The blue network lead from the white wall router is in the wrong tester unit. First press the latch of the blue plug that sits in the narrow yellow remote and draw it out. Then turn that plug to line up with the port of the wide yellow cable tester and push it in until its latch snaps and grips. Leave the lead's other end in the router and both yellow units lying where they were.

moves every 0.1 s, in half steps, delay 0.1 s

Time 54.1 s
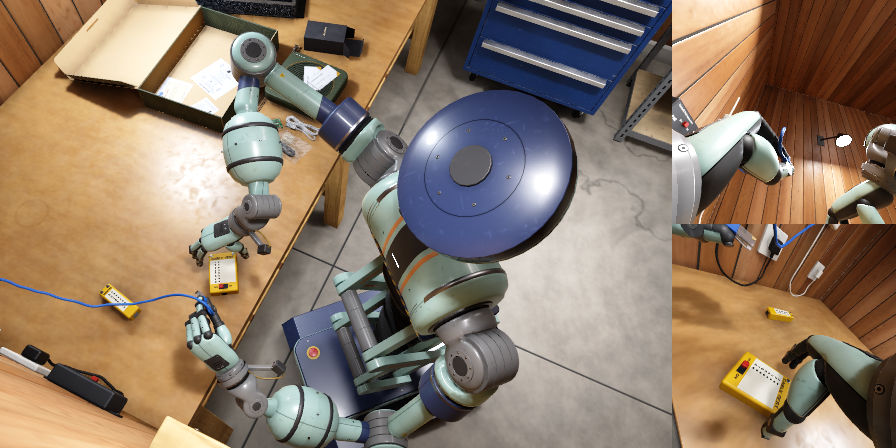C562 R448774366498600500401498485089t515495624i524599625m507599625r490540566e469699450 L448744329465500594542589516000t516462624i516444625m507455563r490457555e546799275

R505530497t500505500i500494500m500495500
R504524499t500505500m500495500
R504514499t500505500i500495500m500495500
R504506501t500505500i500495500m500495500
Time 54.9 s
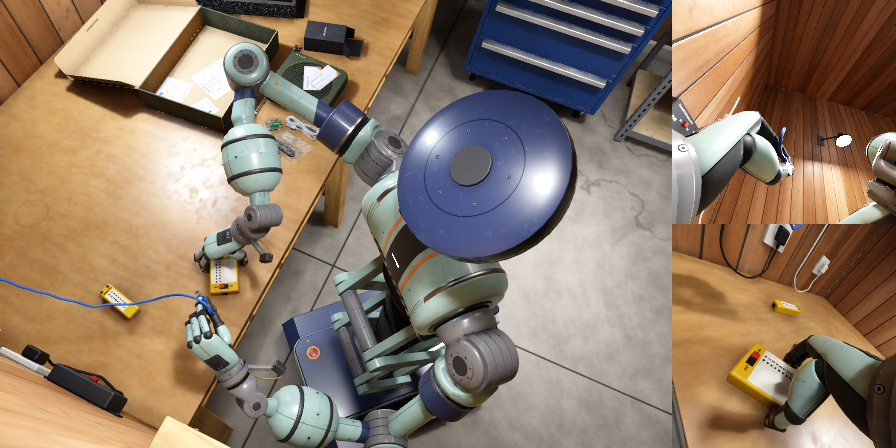C562 R448781365497600500401497485068t515505624i524588625m506588625r490540566e466703447 L448744329465500594542589516000t516462624i516444625m507455563r490457555e546799275

Rt500504500i500495500m500495500
Rt500499500i500500501m500495500
Rt500511500i500495500r500500499
Rt501523498i499489500m500492499r500500497
Rt502534495i499485498m500487497
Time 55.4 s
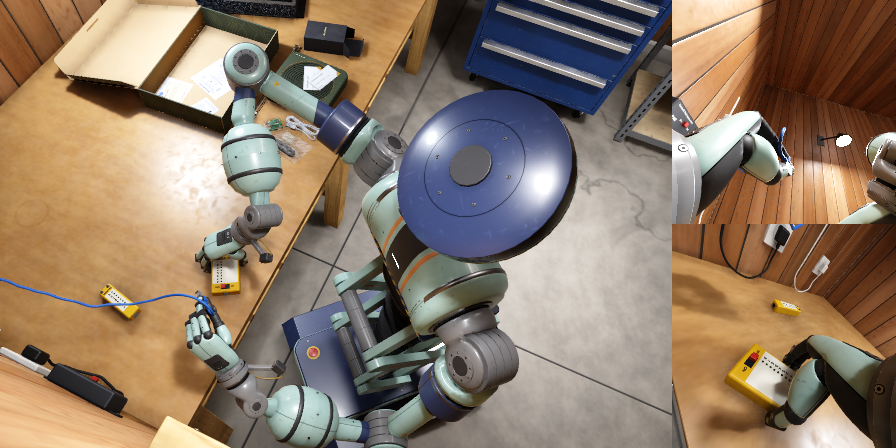C562 R448781365497600500401497485063t515506624i524585626m506584625r490540566e466703447 L448744329465500594542589516000t516462624i516444625m507455563r490457555e546799275

Rt502532495r500500497
Rt502532495i499483498m499485497r500500497
Rt502532494
R504496503r500500497
R504490503
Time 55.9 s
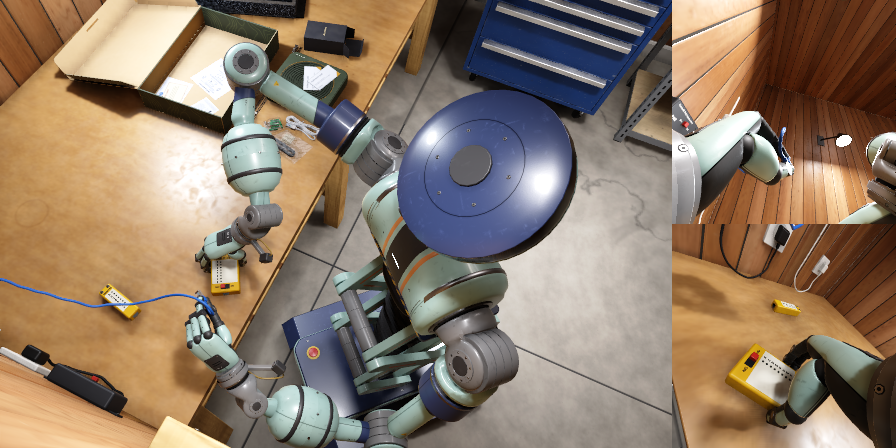C562 R448781365498600500401498485060t515509625i524584625m506584625r490540561e466703447 L448744329465500594542589516000t516462624i516444625m507455563r490457555e546799275

R502482500r500501497
R502468500500498500500
R499456504500496498500 L504496503
R492446511497494491500t503532494r500501499 L503496509498500498500
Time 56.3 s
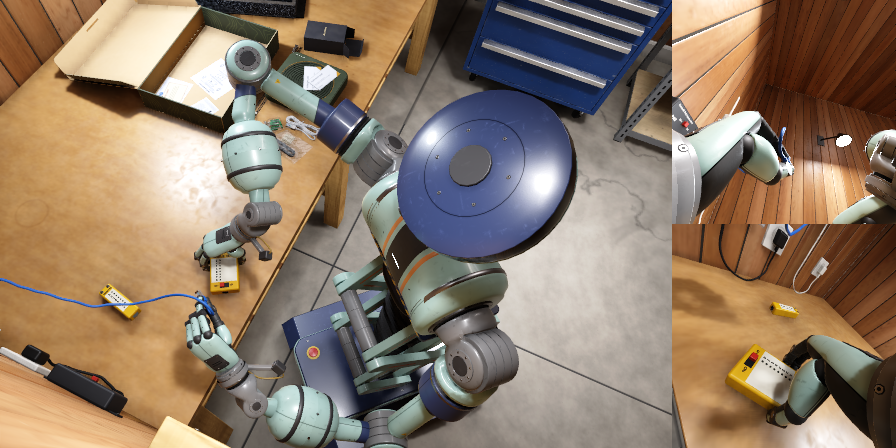C562 R448779366498600500401498485060t515509624i524584625m506584625r490541558e467701448 L447744329465500594542589516000t516462624i516444625m507455563r490457555e546799275

R483444519496490487500 L503496517498502498500
R473448528495484481500 L503494529499504496500
R468454533494478475500r500501499 L503492543497508493500
R465456537492476472500 L503490553495510491500e467480492
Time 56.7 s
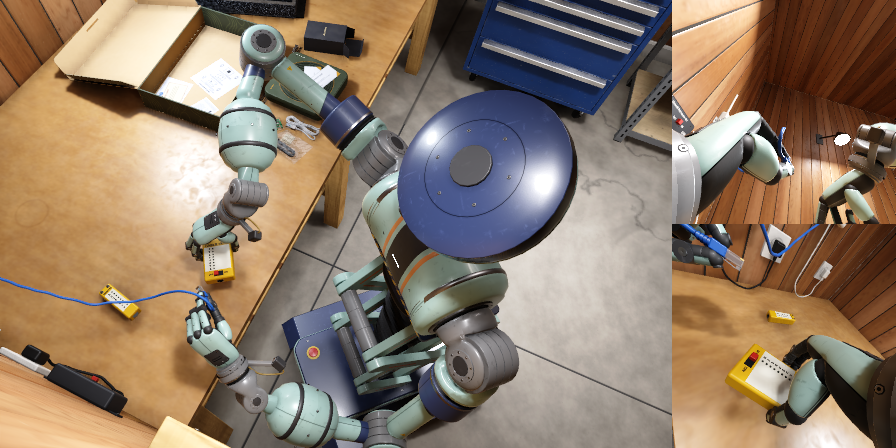C562 R444767369507600498403506477060t515509624i524584625m506584625r490542557e475700459 L448743332466501594544589515000t516462624i516444625m507455563r490457555e545799274

R463454536491476472500 L504488560495510491500e463478492
R463454536492478472500 L503488563495510491500e462476496
R465456537492478474500 L503488563495510491500
R468458531492478474500 L503490557495510491500
